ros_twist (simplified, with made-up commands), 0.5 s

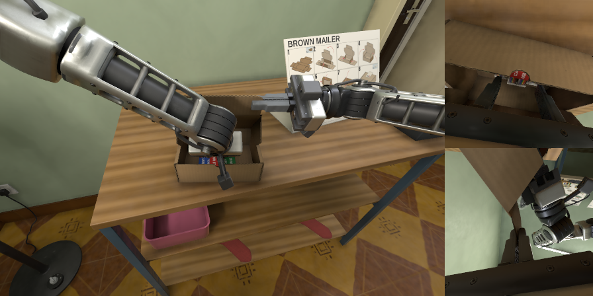R 479 -72 217, -2 100 0, -93 -2 -36, 2. L 495 15 60, 58 1 -81, -2 100 0, 60. Base. Head 0 42. Camera 124 0 412, 74 0 -67, 0 -100 0

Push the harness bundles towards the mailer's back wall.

right_twist: {linear: {x: 0.000, y: 0.000, z: 0.000}, angular: {x: 0.00, y: 0.00, z: 0.00}}
right_gripper: {position: 0.000}
left_twist: {linear: {x: 0.030, y: 0.002, z: -0.062}, angular: {x: 0.00, y: 0.00, z: 0.01}}
left_gripper: {position: 0.058}
cmd_vel: {linear: {x: 0.000, y: 0.000}, angular: {z: 0.000}}
head: {pan: 0.00, tilt: 0.00}
